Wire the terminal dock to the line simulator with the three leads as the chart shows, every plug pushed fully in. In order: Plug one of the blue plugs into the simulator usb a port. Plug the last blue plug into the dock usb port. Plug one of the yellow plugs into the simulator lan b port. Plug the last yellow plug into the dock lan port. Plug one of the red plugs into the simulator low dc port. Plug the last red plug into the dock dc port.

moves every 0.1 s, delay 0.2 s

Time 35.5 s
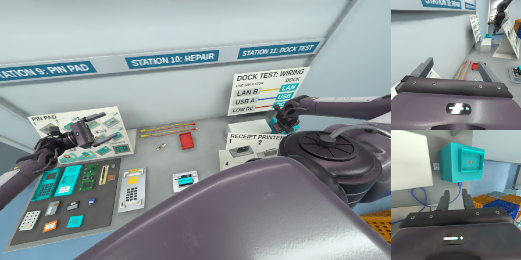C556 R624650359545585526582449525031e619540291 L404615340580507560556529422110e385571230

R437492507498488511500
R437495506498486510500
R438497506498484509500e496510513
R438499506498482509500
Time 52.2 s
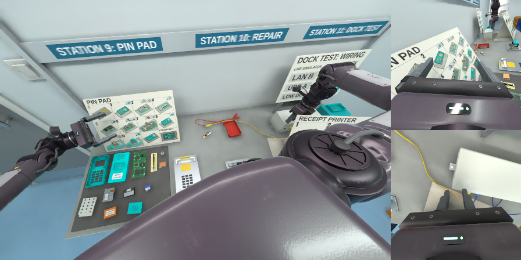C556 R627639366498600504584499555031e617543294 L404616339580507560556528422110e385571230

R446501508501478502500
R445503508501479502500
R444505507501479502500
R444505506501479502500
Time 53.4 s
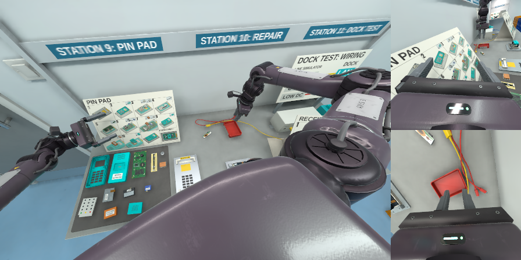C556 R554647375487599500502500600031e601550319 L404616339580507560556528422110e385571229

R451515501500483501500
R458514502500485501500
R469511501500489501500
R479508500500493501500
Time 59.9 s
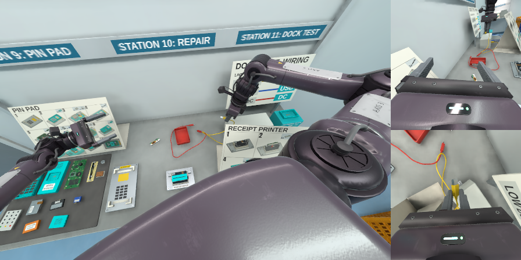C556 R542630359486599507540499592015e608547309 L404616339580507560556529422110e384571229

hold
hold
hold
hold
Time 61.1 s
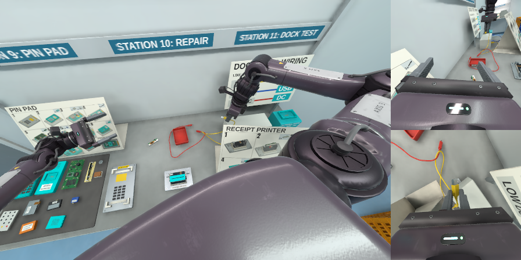C556 R546630358488599507544499590015e611546306 L405616339580507560556528422110e385571229

R548503495503520492500
R550504495503520491500
R551505497504520491500
R552505498505520490500
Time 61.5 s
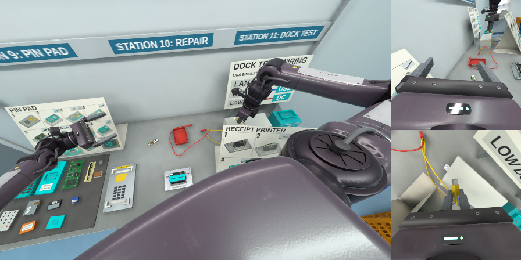C556 R565632357500599513567490574015e616543297 L404616339580507560556529422110e385571229

R552505499505518489500
R553506499505517488500e503500493
R553507500505517487500
R552507500506516486500
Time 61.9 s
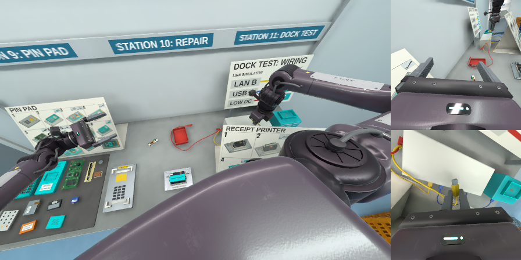C556 R588635357520597517582475551015e619542291 L404616339580507560556528422110e385571230

R552508499506514484500
R552509498506513484500
R547510496506511484500
R541509494505508485500
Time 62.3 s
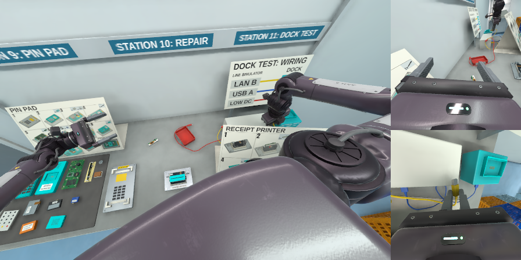C556 R611639357544588517584453528015e618541292 L404616339580507560556528422110e385571230

R532508492505505487500
R524508489505502489500
R516506489504500492500
R509504490502499495500
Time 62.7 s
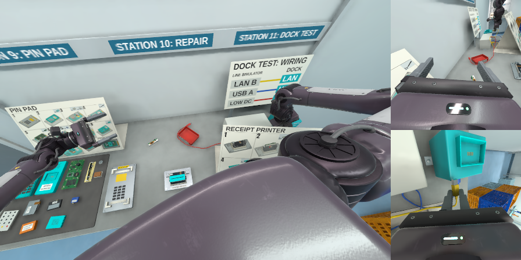C556 R628643355563575518574434514015e617541295 L404616339580507560556528422110e385571229

R504501493
hold
R499499499
hold
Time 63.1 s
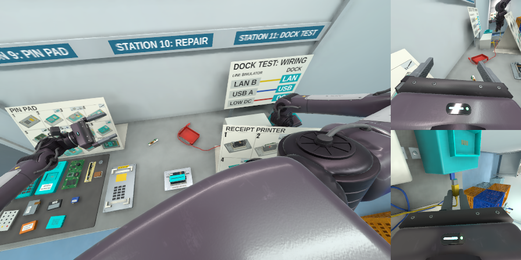C556 R632645352568571520570429513015e617541295 L404616339580507560556528422110e385571230

hold
hold
R500510500
R501520501501501499500
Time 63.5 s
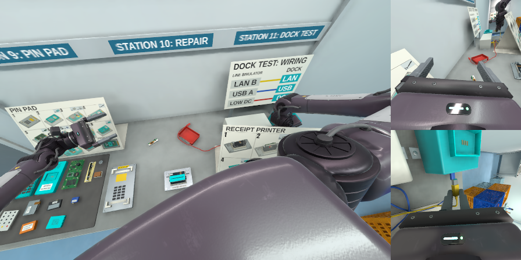C556 R632645352568571520570430513015e617541295 L404616339580507560556528422110e385571230

R500525501
R500525502
R500520502
R499512501
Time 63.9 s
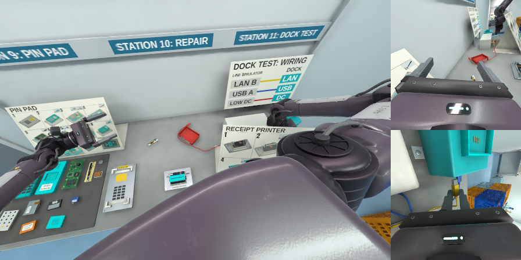C556 R632656353569570520569429512015e613546302 L404616339580507560556528422110e385571229

R499505501501499501500
R499501502
R500499503501499500500
R499499504502499500500
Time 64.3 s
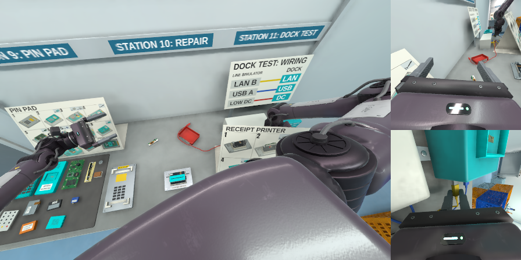C556 R632659354568570521570429512015e612547304 L404616339580507560556528422110e385571229

R499499506502499500500
R499499508502498500500
R498500511503498501500
R498500511
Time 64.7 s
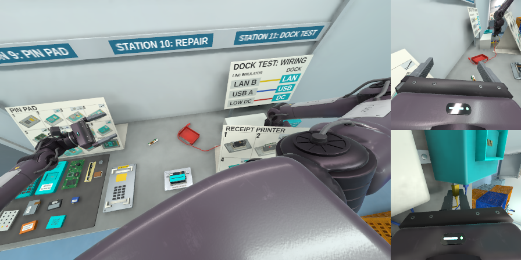C556 R632659357568570524569429512015e612547305 L404616340580507560556529422110e385571230

R497500512
R497500515
R497500515
hold
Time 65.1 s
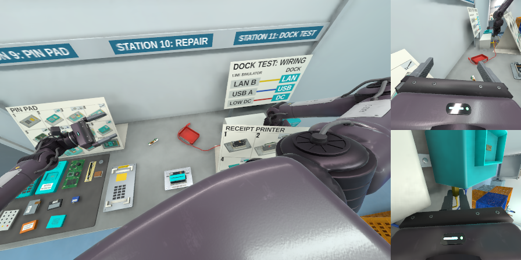C556 R632659359568570523569429512015e611548307 L404616340580507560556529422110e385571231

R499500504
R500500498
R500500497
R499500498
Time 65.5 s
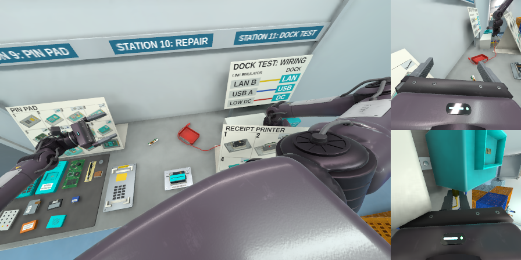C556 R632659359567570524569429511015e612548305 L404616340580507560556528422110e385571230

hold
hold
R499500499500499500512
hold
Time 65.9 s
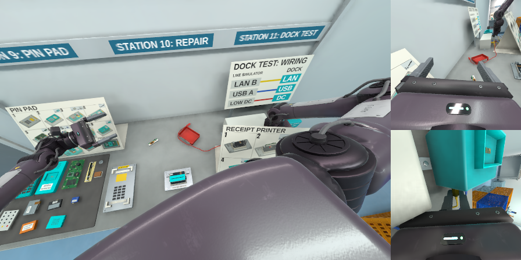C556 R632659358567569525569429511015e612547305 L404616339580507560556528422110e385571230

hold
hold
hold
hold
hold
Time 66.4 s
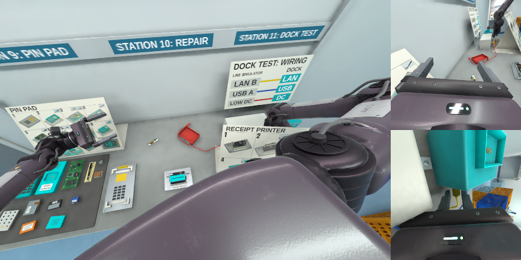C556 R632660358567570526569429512027e612547304 L404616339580507560556528422110e385571229

hold
R492489495500501501500
R484478492499502503500
R478468489498506508500e510491483
R475463488497511513504e509493479
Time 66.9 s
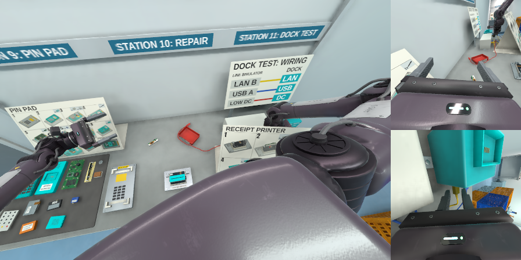C556 R628655356566571524571431511027e613545302 L404616339580507560556528422110e385571229

R472469490497516518500
R470479493498519520500
R464486496499521520500
R458491498501522519500
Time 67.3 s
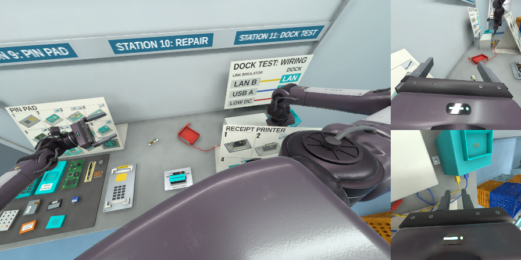C556 R616642353549587509587451496027e617543295 L404616339580507560556528422110e385571230

R453494498503523517500
R450494498504523516500
R449495498505523514500
R449496497506522513500
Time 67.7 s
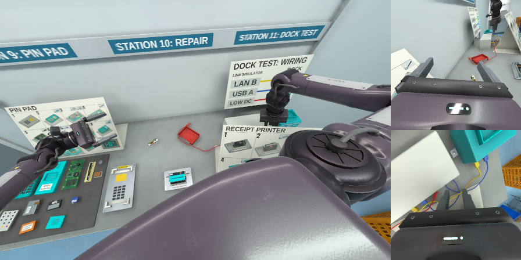C556 R596639352526597500590476464031e616543296 L404616339580507560556528422110e385571229

R452496497506520511500
R457496498506518509500
R467497498505514507500
R478498498504509504500
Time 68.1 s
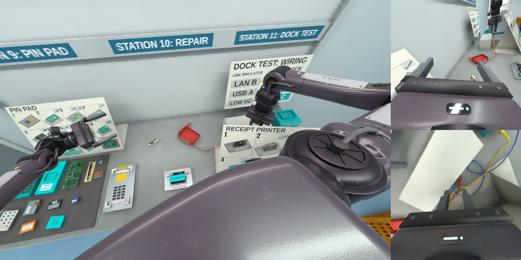C556 R575638351510599503577495436031e616544298 L404616339580507560556528422110e385571229

R488499499502505502500
hold
hold
hold
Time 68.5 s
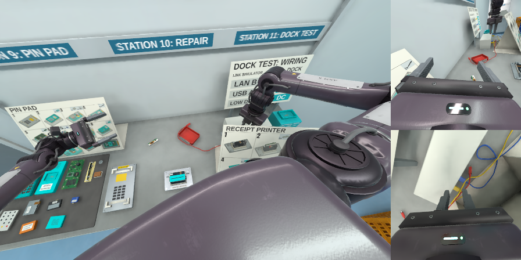C556 R569637351506600506571500429031e615544299 L405616339580507560556528422110e385571229

hold
R488499502500500500496
R474500506
R460501512
R450502516500499500500
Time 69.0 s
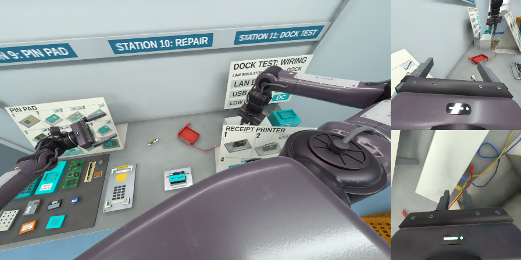C556 R564638353506600506571500429031e612546304 L404616339580507560556529422110e385571230

R445503517e464509545
R443505516e458508543
R443506517e453508540
R443509516e450504536
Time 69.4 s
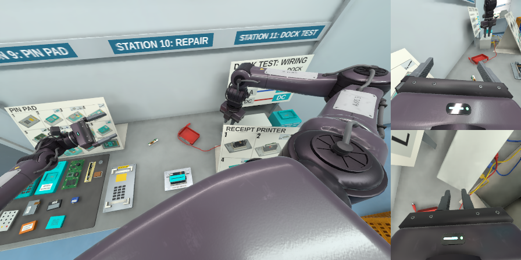C556 R540639360506600506572500430027e598550322 L405616339580507560556528422110e385571229

R444510516501499500500e445503532
R445512517e444506526
R445516516e443510520
R447519515e440513515
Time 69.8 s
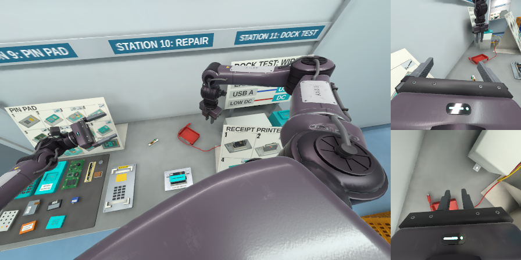C556 R512646369506600506572499431027e575552335 L405616339580507560556528422110e385571229

R453521514e443514509
R461520512e449514504
R472516508e462510500
R482511505501499501500
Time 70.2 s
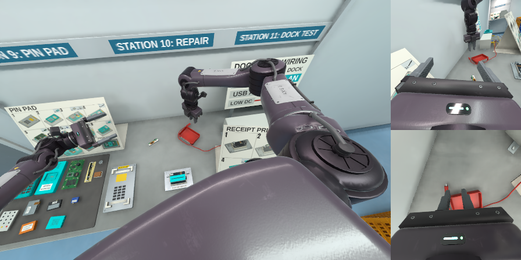C556 R495654374507600506572499431027e552557339 L405616339580507560556528422110e386570229

R493506502
hold
hold
hold
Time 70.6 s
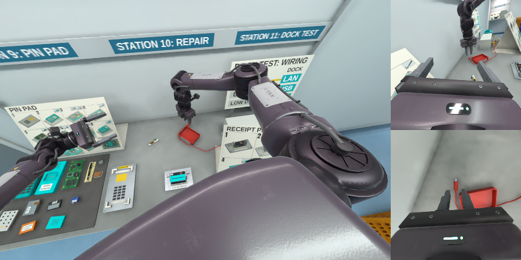C556 R489657376506600506573500431027e545559339 L405616339580507560556528422110e386570229

hold
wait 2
R502499499
hold
hold
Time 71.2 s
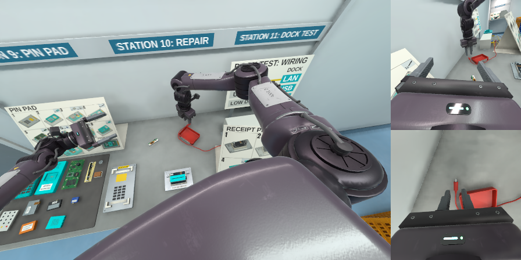C556 R490657376506600506573500431027e546559339 L405616339580507560556528422110e386570229

hold
R501508500500504500500
R501517500500507500500
R502521500500506500500
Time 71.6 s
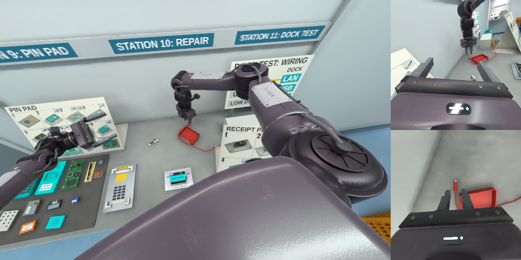C556 R490659376506600506571500430027e545560339 L405616339580507560556528422110e385570229

R502519501500504500500
R501515500500502500500
R502510499500501500500
R501504499
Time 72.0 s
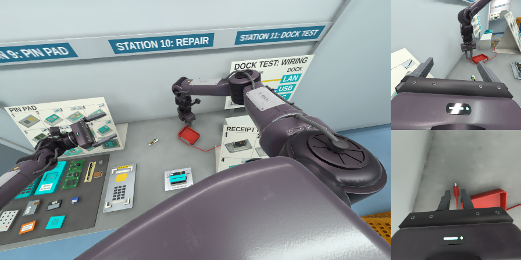C556 R490667376507600505566499425027e542565337 L405616339580507560556528422110e386570229

R501501499
hold
R501500498500500500473
hold
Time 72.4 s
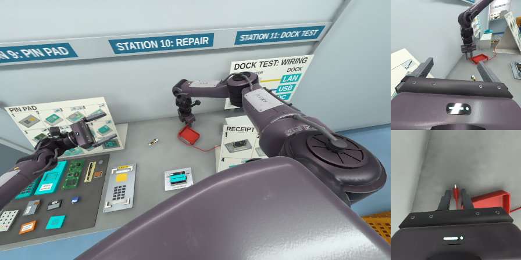C556 R490668377507600506566500425027e541565337 L405616339580507560556528422110e385570229

hold
hold
hold
hold
hold
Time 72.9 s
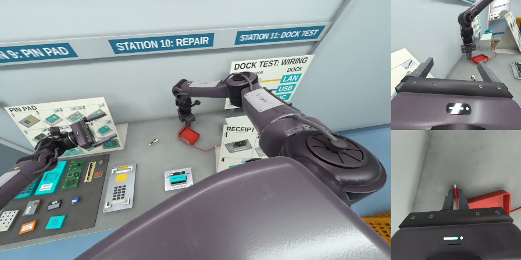C556 R490668377507600505566500425011e541565337 L405616339580507560556528422110e386570229

hold
R501488499
R499474498501499499500
R495458498502496499500
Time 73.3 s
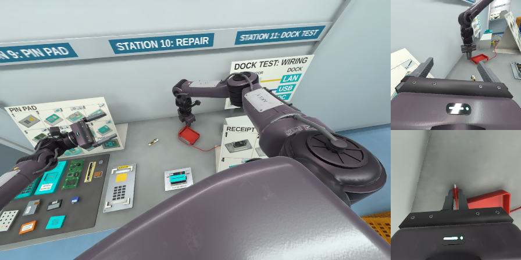C556 R490667376507600505566499425011e542564337 L405616339580507560556528422110e386570229

R491449495502493498500e497475505
R485445493503489497500e487463505
R480446491504485496500e479453502 Le502502504
R477449490505483495500e473450497
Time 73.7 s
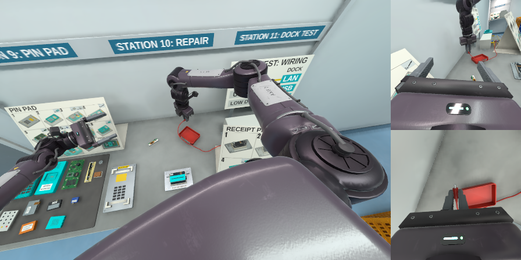C556 R485646375509599510574500432011e543552340 L405616339580507560556528422110e385570229

R474453489506482495500e472454493
R471456488507481496500e469455488
R469459488508479496500e470460485
R469463487508478496500e475473486
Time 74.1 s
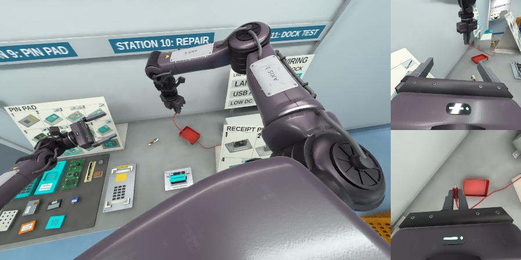C556 R474625370511597522589500455011e533530337 L405616339580507560556529422110e386570229

R467465487508478498500e478479487
R464467487509478499500
R463469486509478499500
R462470485509477500500
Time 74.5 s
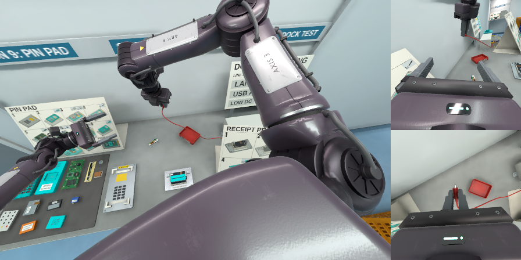C556 R459610365505593537599500488011e524519331 L405616339580507560556528422110e386571229

R461472485509477501500
R461473484509477502500
R461475484508477503500
R460476484508477503500
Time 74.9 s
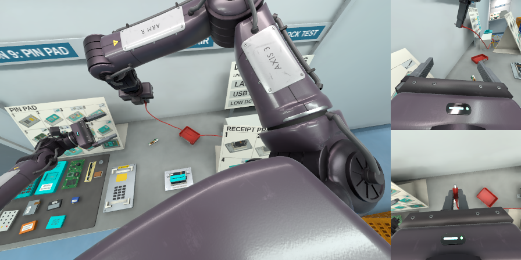C556 R441597358489587549597500523011e519512325 L405616339580507560556528422110e386571229

R461478484508478504500
R465481485507480504500
R469484486506482504500
R474487488504485504500
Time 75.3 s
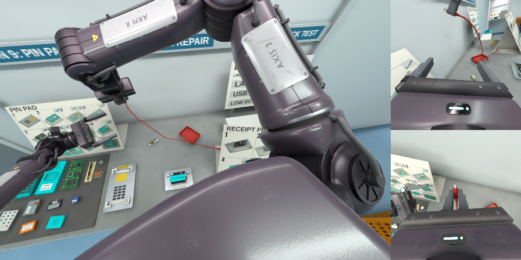C556 R423588351468580551584499554011e516509322 L405616339580507560556528422110e386571229

R479489490503488503500
R485492492503491503500
R490494494502493502500
R496496497
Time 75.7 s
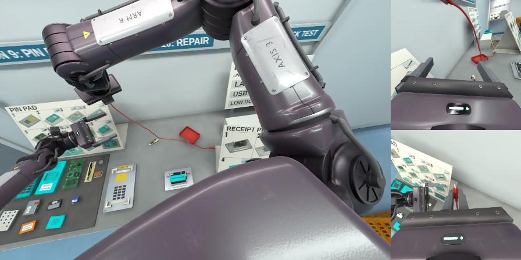C556 R413584347455575548573499569011e515508321 L405616339580507560556528422110e386570229

R500498499500499501500
hold
hold
hold
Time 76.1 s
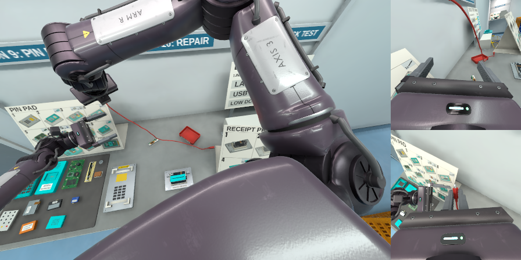C556 R411583346452574547570500571011e516508321 L405616339580507560556528422110e386570229

hold
R503500500
hold
hold
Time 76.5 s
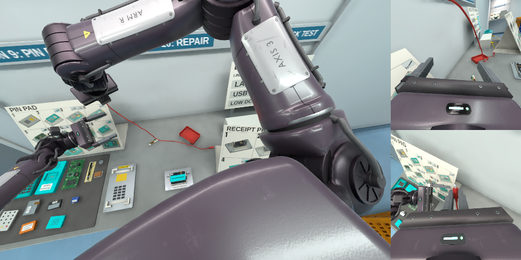C556 R412583346452574547570500571011e516508321 L405616339580507560556528422110e386570229

hold
hold
hold
R514504494498502498500
R529510488496505496500
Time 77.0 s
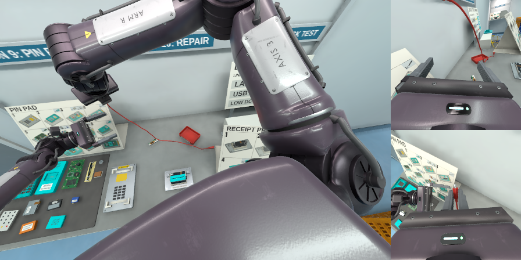C556 R412583346452574547570500571011e516508321 L405616339580507560556528422110e386570229

R542515485495508494500
R551519482493509492500e513497505
R557522482492510491500
R559523484491510491500
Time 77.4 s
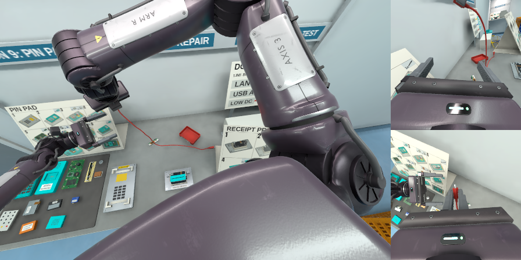C556 R428590340464581545577499564011e521507323 L405616339580507560556528422110e386571229

R560524487490510492500
R561524491490510493500
R561525495490510493500e530509512
R560525498489510493500e534510511
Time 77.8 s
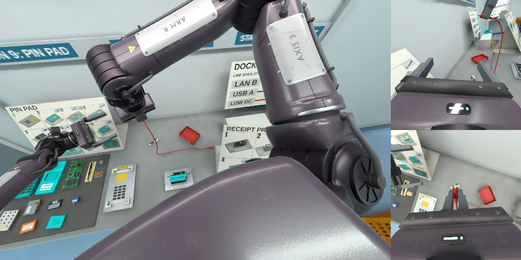C556 R454600335480590538585497552011e533509329 L405616339580507560556528422110e386571229

R559524503489509494500e539513511
R559524507489509495500e544516510
R558523511489508496500e547518507
R556523514490507497500e548519503
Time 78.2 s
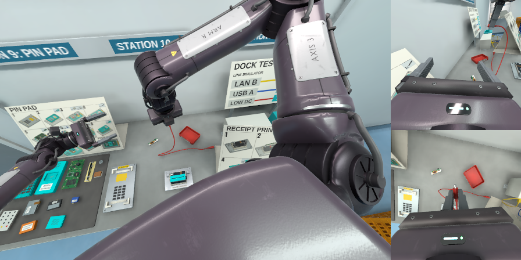C556 R479611336492597525592497540011e550514333 L405616339580507560556528422110e386571229

R555522517490507498500e547519498
R555521518491507498500
R556519517492506498500
R557518514492505498500e545527488
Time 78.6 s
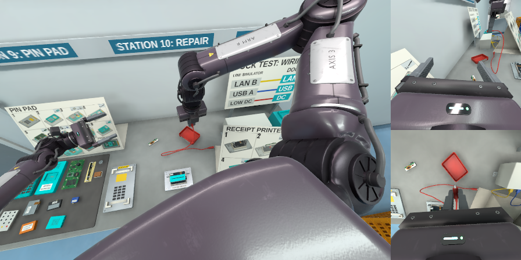C556 R503621344498599510595499530011e572522332 L405616339580507560556528422110e385571229

R558517512493505499500
R559516509495504499500
R559513505497503499500
R559511502498503499500
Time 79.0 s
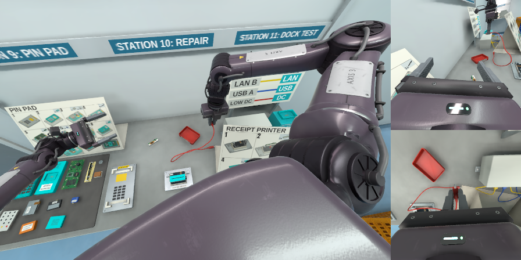C556 R528629350500600499597501523011e593534324 L405616339580507560556528422110e385571229

R560510500498502499500
R561510499499502499500
R560509499501502499500e526521462 Le502502504
R561509498502501499500e522509463
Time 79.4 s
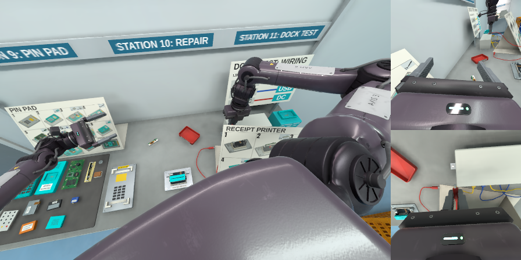C556 R555634351500600496598501519011e610547308 L405616339580507560556528422110e385571229

R566509498502501499500e520499462
R562509498503501500500e516492466
R556510498504500500500e511492472
R551510499505500500500
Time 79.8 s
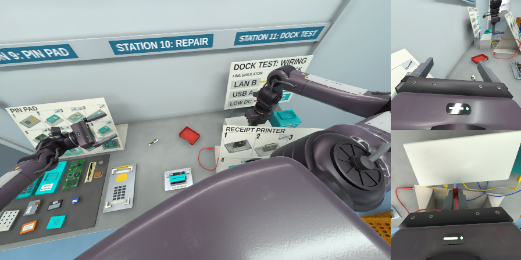C556 R582639351500600499598501518011e618548292 L405616339580507560556529422110e385571230

R542509498505500500500
R534509497505500500500
R525508498504500501500
R516506498503500501500
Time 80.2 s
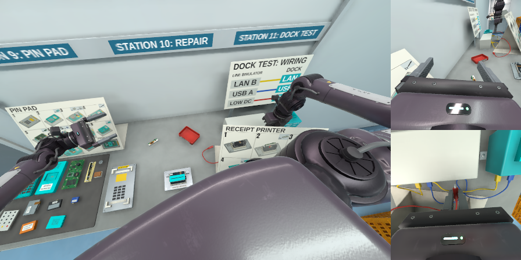C556 R601644351499600506598500518011e621546281 L404616339580507560556528422110e385571230

R508502499502500500500
R502500499
hold
hold
